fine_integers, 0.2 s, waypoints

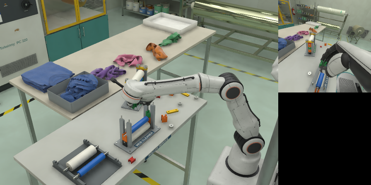R 621 179 245, 42 -16 -89, -12 -99 12, 18, tips 22 46 176, 33 85 178, 9 84 178, -14 60 80, -31 59 72. Base. Camera -46 1205 1103, 44 -71 -54, -85 -53 0
62104,17942,24456,29205,-1396,6636,1750,2189,4599,17648,3312,8538,17751,896,8422,17789,-1411,6027,7955,-3096,5921,7226,0,0,0

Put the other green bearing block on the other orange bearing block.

62351,23298,23096,29279,-1617,6608,283,2381,7090,16847,3184,7562,17415,826,7278,17298,-1430,6061,7919,-3037,5917,7223,16,13,1
